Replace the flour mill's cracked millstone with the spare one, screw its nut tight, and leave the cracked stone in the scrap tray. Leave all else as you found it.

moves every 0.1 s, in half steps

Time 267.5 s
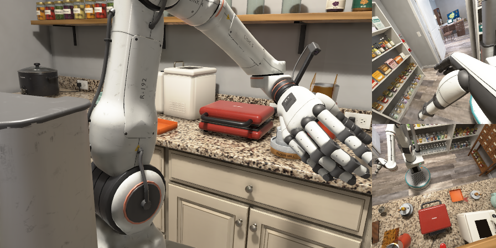C516 R586549385574552458452497412136t521485675i530648677m506649678r482650673l460647646e484476378

hold
B502502500
B509506500
B518511500
R499500504 B526517500
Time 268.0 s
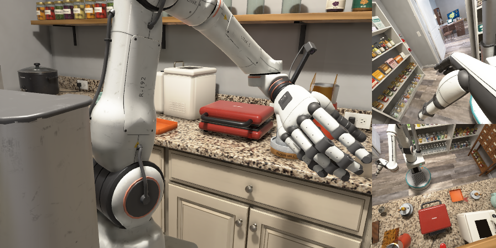C516 R585549390574552458452497412136t521485675i530648677m506649678r482650673l460647646e483476383

B534522500
B541527500
B547530500
B551533500
B554535500
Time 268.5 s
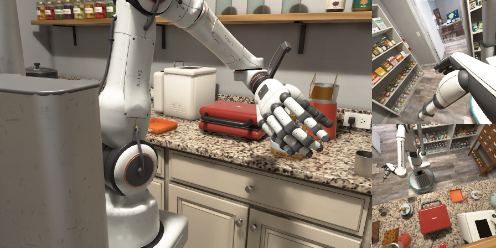C516 R580549415574552458452497412136t521485675i530648677m506649678r482650673l460647646e477476409

B556537500
B557537500
B556536500
B553534500
B550532500
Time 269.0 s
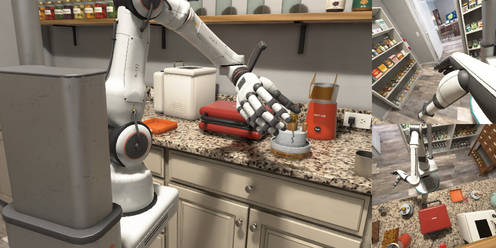C516 R573549451574552458452497412136t521485675i530648677m506649678r482650673l460647646e470476445

B545529500
B539525500
B532521500
B523515500
B515510500
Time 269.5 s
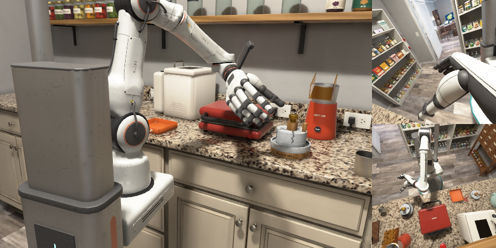C516 R567549475574552457452496412136t521484675i530648677m506649678r482650673l460647646e466476468

hold
hold
hold
hold
hold
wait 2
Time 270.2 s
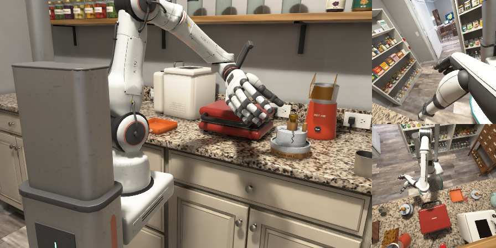C516 R567549476574552458452497412136t521484675i530648677m506649678r482650673l460647646e465476470

hold
Ri501500500r500491501l500499501
Ri502500500m502500500r500454496l502475509
Ri503500500m503500500r502414462l507431500
Rr503424433l510412463
Rr503460430l507440435
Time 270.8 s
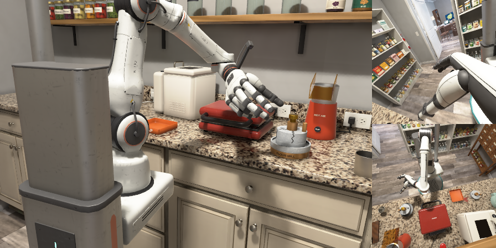C516 R567549476574552458452497412136t521484675i533648677m508649678r484559621l469562629e465476470

Rr501492460l502479442
Ri501500500r501499486
Rr500500497l501500496
R504488504500498503500t500505501i500492501m500495500r500500498l501500497
R513466513499492507500t500510501i500487501m500489500r500500498
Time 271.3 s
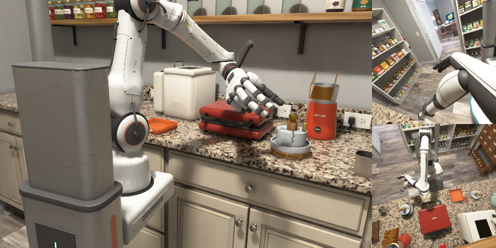C516 R568547477574554459453496412136t521487676i533643678m508646678r486557595l470555587e465476470

R526442525499486513500t500511501i500486500m500488500
R539420538499480518500t500513500i500489500m500488500
R549422547498474523500t500512500i500488500m500488500
R553452551495470526500t500512500i500487500m501488500
R555482556496468527500t500513500i500488500m501488500
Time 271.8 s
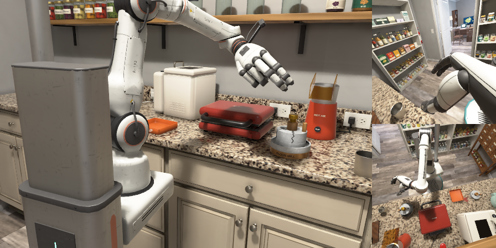C516 R578532488569566471473487405099t522505677i533624678m509628678r486557594l470555585e465476470

R552500559496466527500t500512500i500488500m500488500
R546508556496466527500t500511500i500488500m500488500
R541510553498466528500t500510500i500488500m500488500
R538512550498466528500t500510500i500490500m500488500
R532510548498466528500t500510500i500495500m500489500
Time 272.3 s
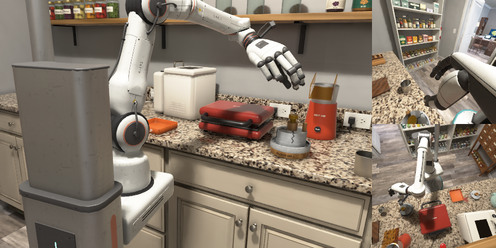C516 R591535505552585488510480403060t522524677i533604678m509607678r486557594l470555585e472478475

R530512546498466528500t500508500i500497500m500495500
R525510543499466527500t500502500m500497500
R522512541498466528500t500503500
R518512536498466528500t500503499i500497499m500497499r500500499
R513514532498466528500t500501500i501500500m500499500r500501500
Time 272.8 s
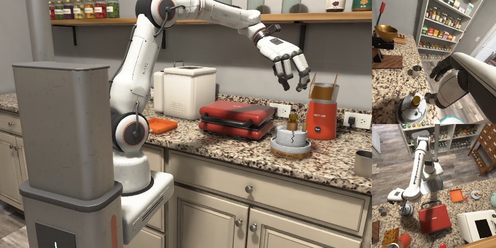C516 R596539516531595497541484410050t522530676i533602678m509602678r486557594l470555585e478480479

R509512528498468528500t500501500i500501500r500500501
R506514523498468528500r500500501
R503514520499468527500m500501500
R505524515499472524500
R510544513499480518500
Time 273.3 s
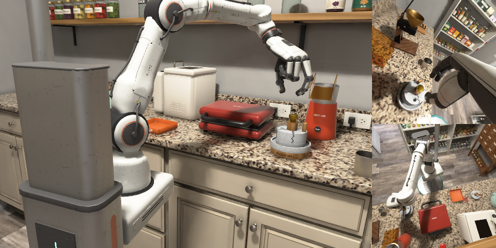C516 R597543522505600500568496426050t522531676i533602678m509602678r486557594l470555585e484483481

R514558511500488511500
R511548508
R507530504
R503512500501500499500
R499502499
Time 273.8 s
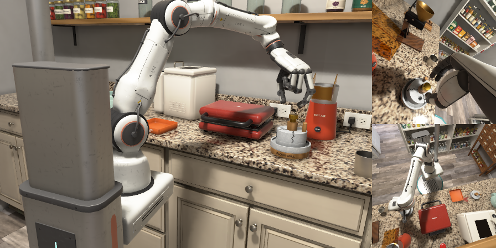C516 R599554524500600500572500430050t522531676i533602678m509602678r486557594l470555585e488485483

hold
hold
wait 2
R497498497
hold
R497496497
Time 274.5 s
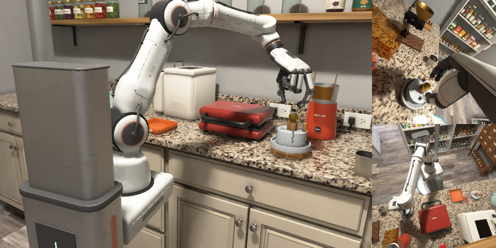C516 R599554524500600500572500430050t522531676i533602678m509602678r486557594l470555585e487485483

hold
hold
R503516491t500502500i500498500m500498500
R508532486t500504500i500496500m500495500
R507546487t500504500i500496500
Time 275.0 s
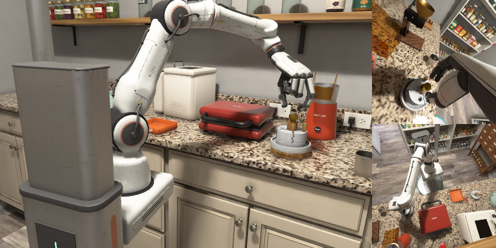C516 R601558523500600500572500430044t522534676i533600678m509599678r486557594l470555585e488485483

R503546494t500504500i500496500m500496500
R499540499t500507499i500497500m500497499r500500498l500501499
R497526500t499500500i500499500m500499500r500500499l501500500
R496512499t500505499i500497499m500497499l501500499
Rt501512497i499493498m500493498r500501496l501501497
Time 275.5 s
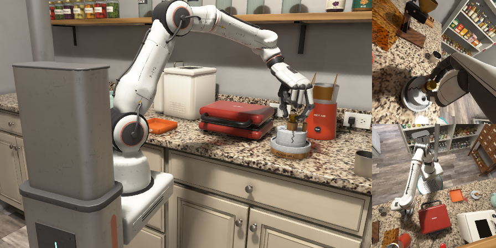C516 R601567522500600500572500430036t521538676i533596678m509596677r486557593l470555584e489485483

R499498499t500502500i500499500m500499500r500500501l500501500
Rt499495501i500502501m500503501l500500501
Ri501505502m500501502
Rm500493501
Ri500501500m500489500
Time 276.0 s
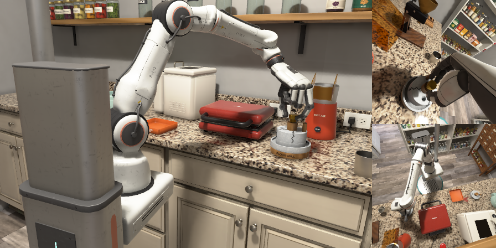C516 R601567522500600500572500430035t521538676i534597679m509590678r486557594l470556584e489485483

Rt501515497i499491498m500496497r500500498l500500499
Rt503529492i498484496m499491494r500500496l501500496
Rt504538486i498480494m499487492r500500496
Rt503529490i499487496m499488495r500500496l501501496
Rt503522493i499489497m500490496r500500496l501501496
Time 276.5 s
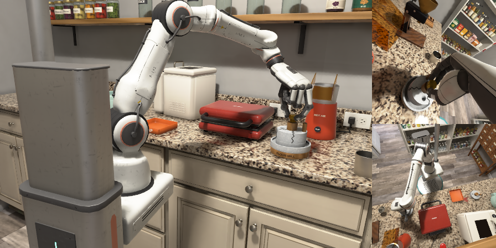C516 R601567522500600500572500430021t521547675i534590677m509588676r486557589l470556580e489485483

Rt503524492i498487497m500488496r500500496
Rt503528490i498486496m499487495r500501496l500501497
Rt504532488i497484495m499485494r500501496l500501497
R499498499500496500500r500501496l500501497
R499498499500488500500t504534487i497482494m500484493r499501496l500501497
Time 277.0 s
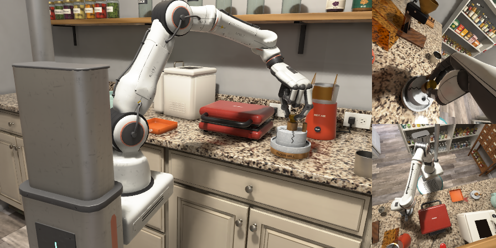C516 R601567522500600500572500431021t521547675i533590677m508588677r486557583l470558575e489485483

R499498499500480500500r499501497
R499498499500472500500
R499498499500464500500t502534487m499485494r500502499l500501499
R500498500501460499500
R500498500501456499500t498534487i498481494r500502499
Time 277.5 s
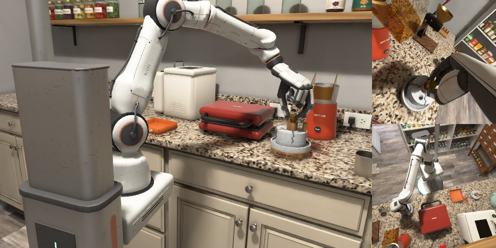C516 R601567522499600500590500457020t526547675i533590678m508585676r486560580l469559572e483482478

R500498500501454499500
R500498500501456499500
R500498500501458499500t496534486m500487494r499501499
R500498500501462499500t496531488i498482494m501489495
R500498500501468499500t497532487m500488494
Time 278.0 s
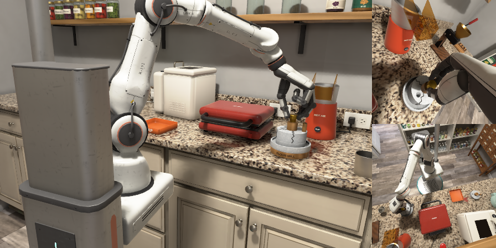C516 R601567522500600500600500495020t522547675i534589677m508588677r485561579l469560572e478479472

R499498499501476499500t499534487i497482494m500485494
R499498499501486499500t501534487
Rm500484493
R499498499500500500500
hold
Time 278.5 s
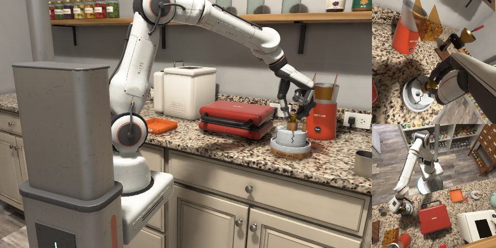C516 R601567522500600500600500504020t521547675i533589677m508588677r485561579l469560572e477479471

Rt501526491i498486496m500488495
R499500499500498500500t500509498i499495499m500496499
Rt500499500i500501500m500501500
R499500499500498500500t500499500
Rt500499500i500502500m500502500
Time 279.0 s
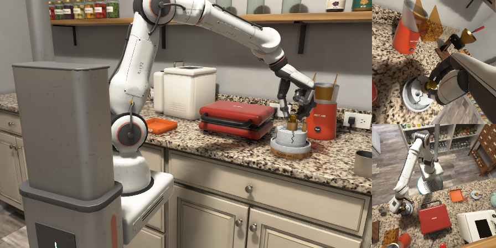C516 R601567522500600500600500505025t521544676i534591678m508589677r485561579l469560572e477479471

R499500499500498500500t500499500i500502500m500502500
Rt500494500i500506500m500506500r500499502l500499502
R499498499500498500500t500492500m500506500r501496504
R500498500i500503500m501504500r500497509l501497507
R513498501t500498500r500499506l502496506
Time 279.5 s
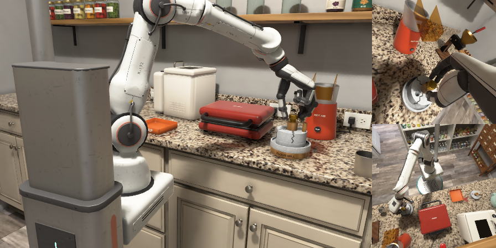C516 R601567522500600500600500506039t521536676i534597678m509596677r486557586l469557577e477479470

R525498500500504500500i500499500r500500504l501498507
R527498484r500500503l501499505
R515498470t501503500r500500503l500501504
R472498462501502499500t500508499r500500503l501500503
R434498470501504499500t500508499r500500503
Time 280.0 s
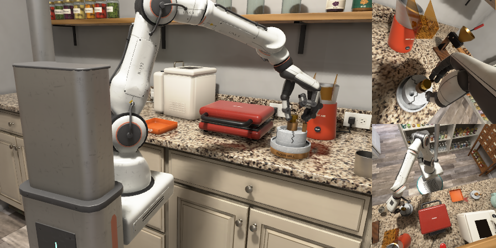C516 R601567516500600500600500503038t522537676i534596678m509596677r486557591l470556584e477479470

R449496495t500503500r500500503
R488498521t500500501
R503502537i500493499
R496500541t500499500i500492499
R494500538i500491499
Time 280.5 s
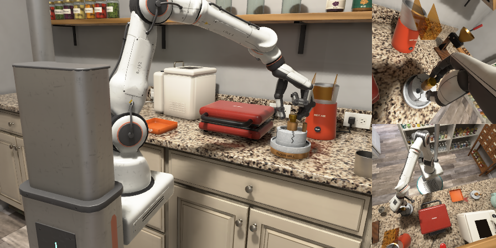C516 R598566522500600500600500502040t521537677i534600679m509598678r486557593l470555585e474478470

R494500535i500490498
R486500537
R486502534i500499499m500494499
R524502512501502501500i500503501m500490498
R562500485501504501500i500504501m500490498
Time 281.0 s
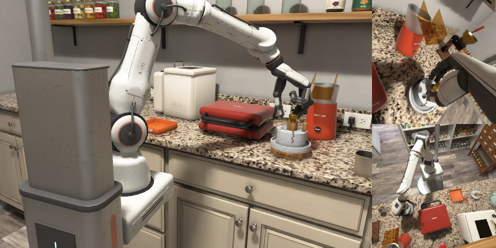C516 R599566528500600500600500502037t521537676i534593677m509597678r486557593l470555585e478479473

R546500467500504500500
R506498462m500501500
R498498456
R503500453t493505499m500503501
R471500461500502500500t493509499
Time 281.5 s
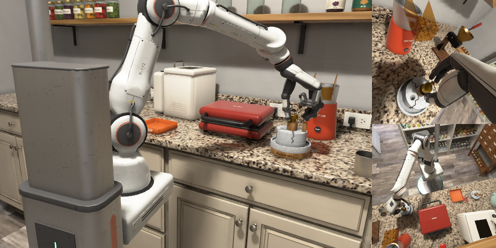C516 R605567518500600500600500500041t521533677i534596678m509596678r486557593l470555585e480479471

R434498473500504500500t496510498
R449496498t500502500
R490498521t502499500
R505502535i499494499
R498500540i500493499
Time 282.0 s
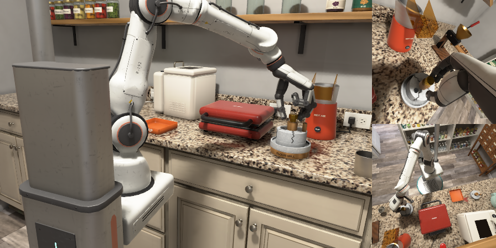C516 R598566520500600500600500498040t521538676i534602679m509596678r486557593l470555585e474478469

R494500538i500492499
R495500537t500499500i500491498
R488500538i499492498m500496499
R489502534i500499499m500493498
R526500511500502500500i500503501m500490497
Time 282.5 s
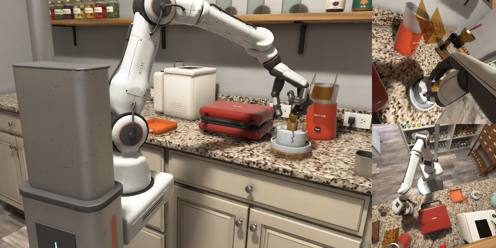C516 R598566528500600499600500498039t521537676i534592677m509601679r486557593l470555585e476479472

R561500483500504500500m500489497
R543498467m500496499
R505498463i500501500m500501500
R498498456t497504500m500503501
R505500455t494506499
